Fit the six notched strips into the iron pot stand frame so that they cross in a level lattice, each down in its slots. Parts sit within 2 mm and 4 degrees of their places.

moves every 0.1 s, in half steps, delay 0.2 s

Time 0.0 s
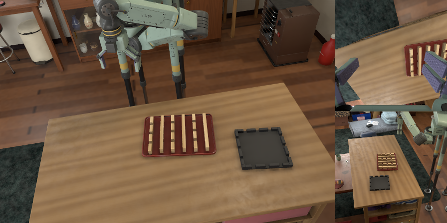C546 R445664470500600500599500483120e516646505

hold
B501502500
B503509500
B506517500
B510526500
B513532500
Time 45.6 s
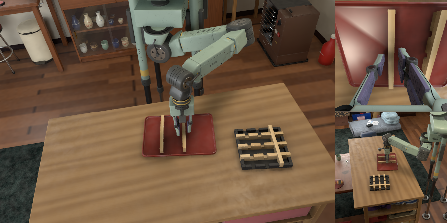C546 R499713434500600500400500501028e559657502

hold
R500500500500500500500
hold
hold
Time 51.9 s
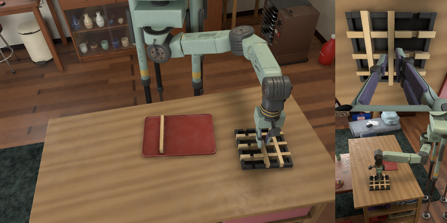C546 R569709413500600500400500500015e561665501

hold
hold
R500506500
R500516500
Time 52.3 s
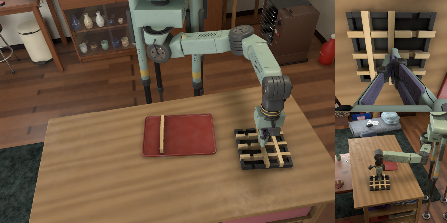C546 R569709413500600500400500500000e561664501

R500518500
hold
hold
hold
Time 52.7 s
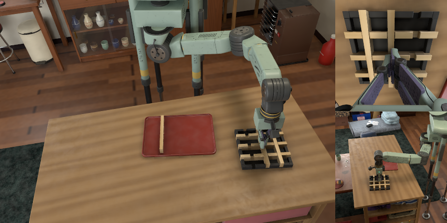C546 R569711413500600500400500500000e562666501

R498494499502500501528
R493484501
R473468504
R450460509
R419468516
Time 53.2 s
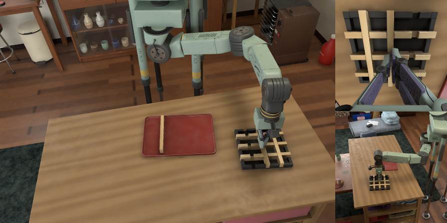C546 R568711413500600501400500500001e561665501

R392482519
R379494519500500500500
R378498521
R375500522499502502500
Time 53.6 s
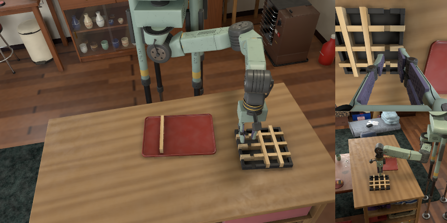C546 R551704416500600501400500500028e561660503

R373500521
R376500520e487492473
R373500521e483492464
R378500521
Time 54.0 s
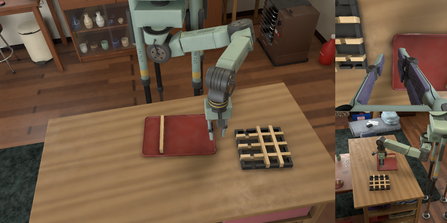C546 R525703420501600500400501501028e560657502

R376500520
R378504521
R383506519
R413508515
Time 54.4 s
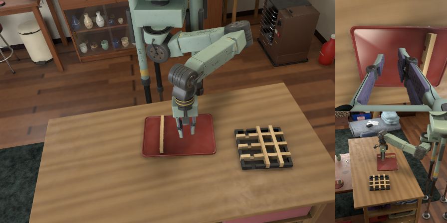C546 R499703425501600500400501501028e555654494

R440508511
R472506506
R490502502
R498502499
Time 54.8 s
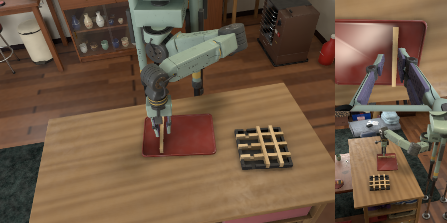C546 R479705428501600500400501501028e548651485

R500500500500502500500
hold
hold
R501512512
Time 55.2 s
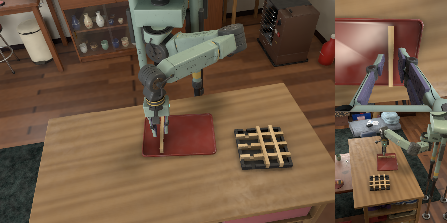C546 R478706428500600500400500501028e548651485

R501524523
R501528528499500502500
R502526526
R500520516
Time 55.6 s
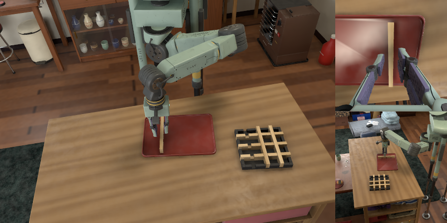C546 R478708431500600500400500501028e549652486

R502514505
hold
R500502500
R500500500500500500492
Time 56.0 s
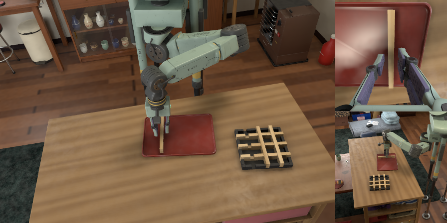C546 R478712434500600499400500501028e551654488

hold
hold
hold
R500500500500500500480
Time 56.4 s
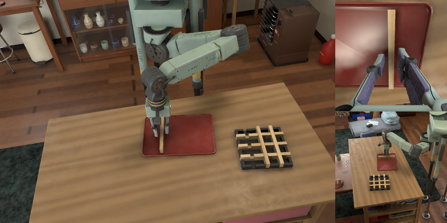C546 R478713434500600500400500501024e551654488

hold
hold
hold
hold
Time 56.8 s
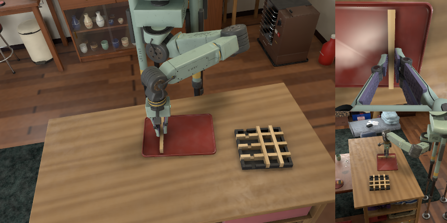C546 R478713434500600500400500501012e551654488

hold
R500498500
R500488500
R500476500
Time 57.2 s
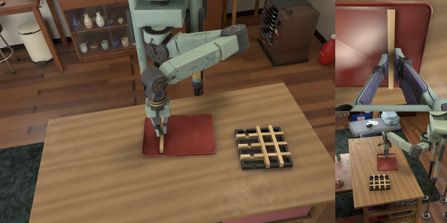C546 R478713434500600500400500501011e551654488

R500464500
R500456500
R500460500
R500470500
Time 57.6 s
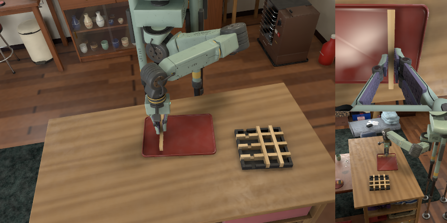C546 R478708434500600499400500501011e551652489

R497484501
hold
R500500500
hold
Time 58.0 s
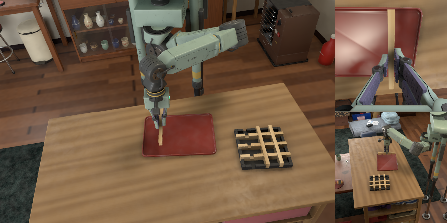C546 R478701435500600500400500501011e550649489

R503500499
R508498498
R522496493
R549492485
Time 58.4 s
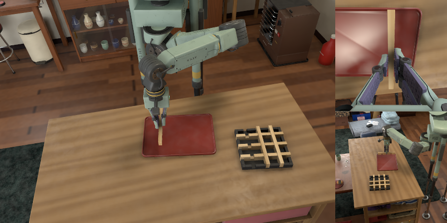C546 R478701434500600500400500501011e550649489

R579490479
R601492472
R612496469501498498500
R617500467
